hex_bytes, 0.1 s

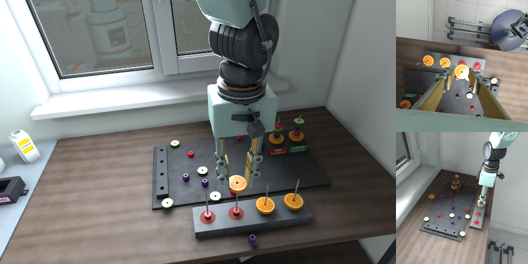R 64 482 432, 0 100 0, -99 0 -11, 44. Base. Camera 659, -4 61 79, 100 7 0

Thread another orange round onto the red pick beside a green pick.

800800800800800800C54800800800
